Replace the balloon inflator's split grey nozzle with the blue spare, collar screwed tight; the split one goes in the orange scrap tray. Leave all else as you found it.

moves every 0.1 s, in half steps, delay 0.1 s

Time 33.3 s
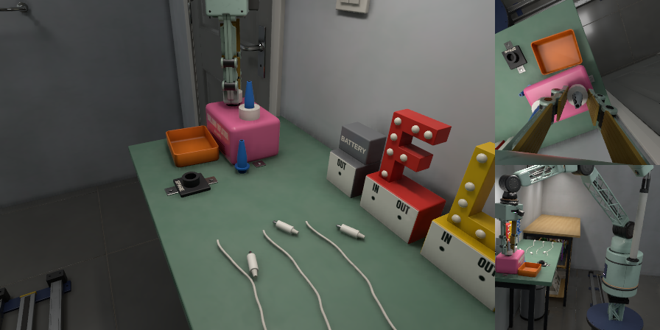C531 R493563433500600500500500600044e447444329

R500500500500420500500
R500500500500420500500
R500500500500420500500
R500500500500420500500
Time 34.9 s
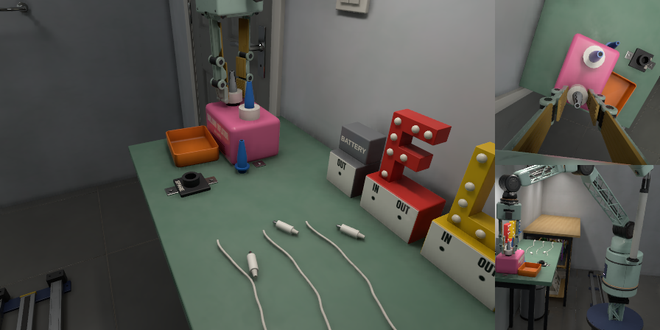C531 R493563433500600500429500429044e447444329

R500498500500420500500
R500496500500422500500
R500494500500422500500
R500494500500420500500
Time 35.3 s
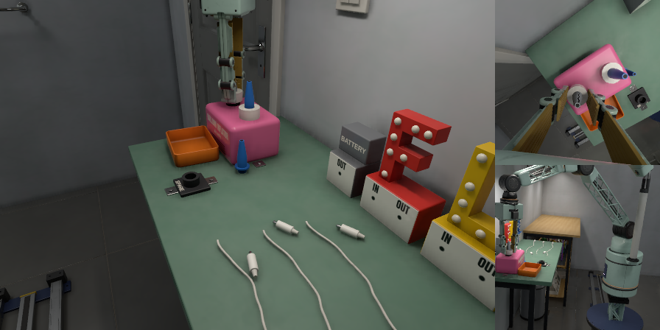C531 R492562433500600500481500402044e447444329

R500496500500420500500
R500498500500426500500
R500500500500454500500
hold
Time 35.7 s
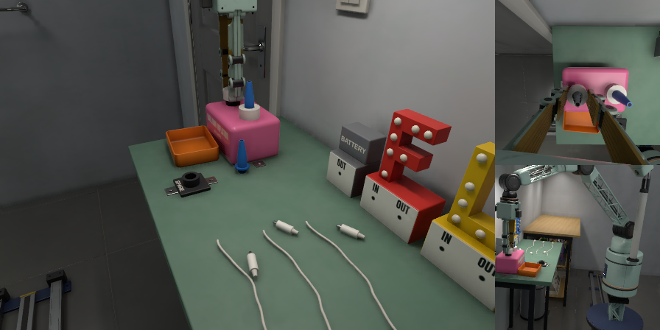C531 R492561433500600500538500407044e447444329

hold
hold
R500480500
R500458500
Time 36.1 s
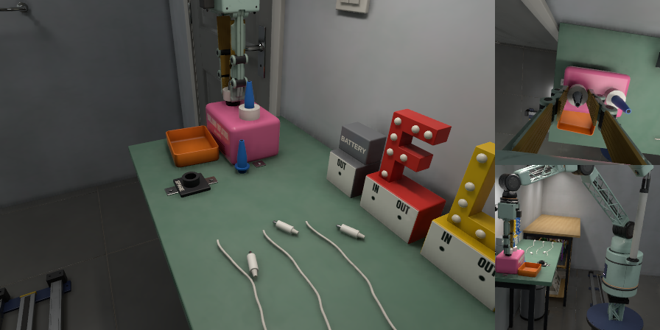C531 R492562433500600500544500410044e447444329

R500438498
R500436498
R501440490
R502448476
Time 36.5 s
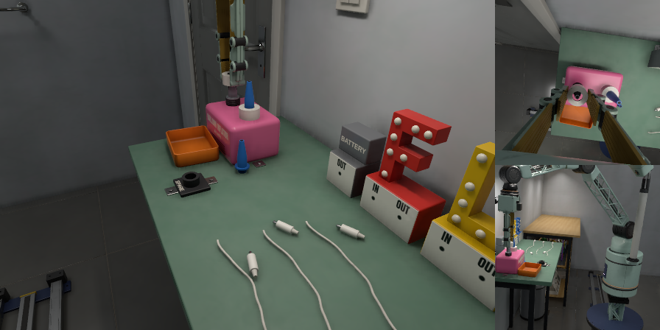C531 R493551433500600501544501410045e446441326

R503470450498502500500
R503486424498504500500
R505498404500506500500
R505500394500508502500
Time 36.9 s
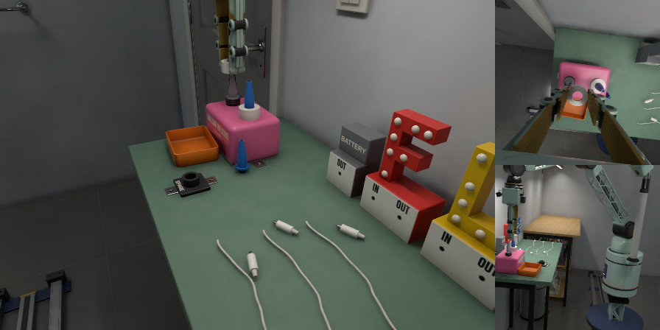C531 R493544423501600500543500410044e444432318

R509508392498508502500
R515518397496508502500
R526540408494508502500
R538556420496510500500
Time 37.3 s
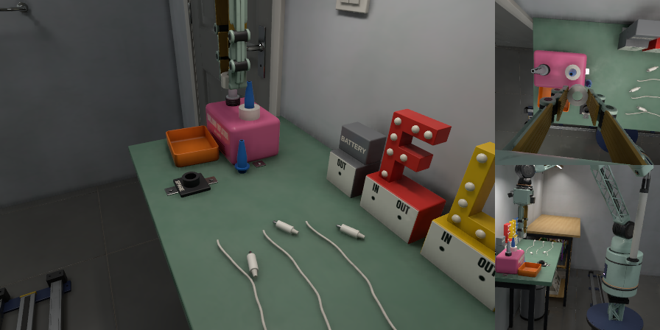C531 R495546401500600502537502407044e443419302

R548576445496510500500
R551584463496508500500
R556592480496506500500
R553592486498506498500
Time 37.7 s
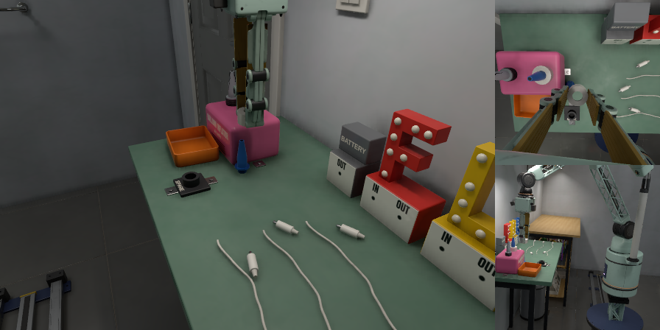C531 R504560388499600500531501405044e450420299

R549590489500506496500
R541584493502506496500
R526566496
R512544499
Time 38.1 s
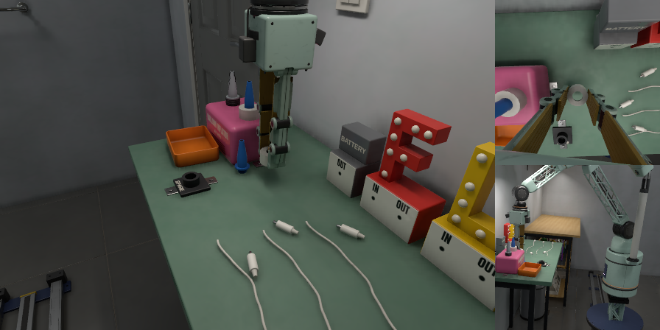C531 R514579385499600499527500404044e459429305

R502520500
R500506500500502498500
R498498500
hold
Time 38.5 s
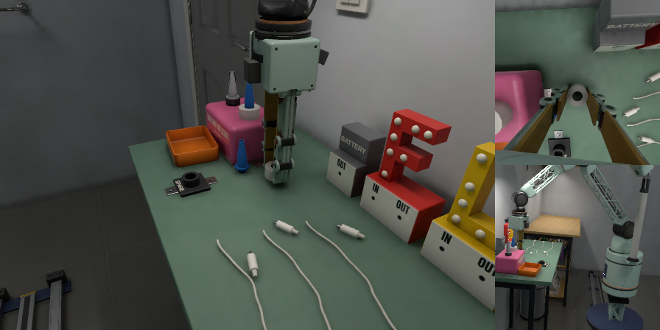C531 R516585385500600500526500403044e461431307

hold
hold
R500508500
R500516500
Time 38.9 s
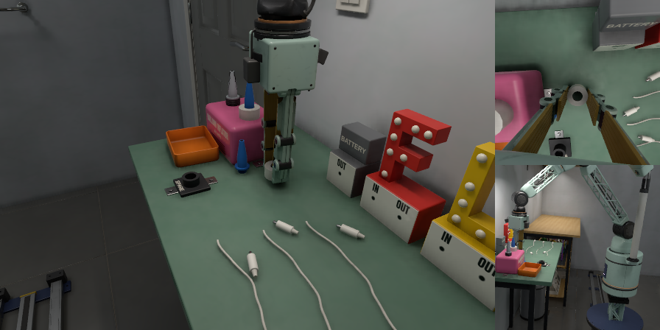C531 R516585385500600500526500403044e461431307

R500520500
R500514500
R500508500
hold
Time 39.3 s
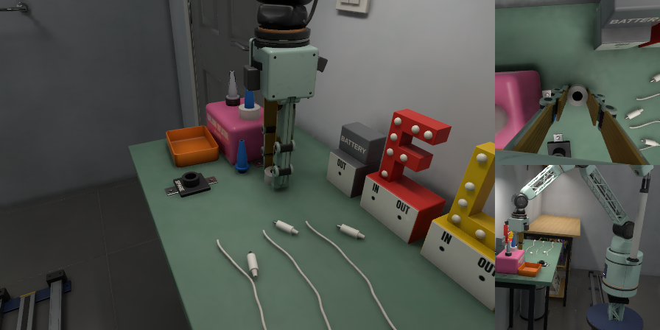C531 R516589385500600500526500403044e462432308

hold
R500502500500500500514
hold
hold
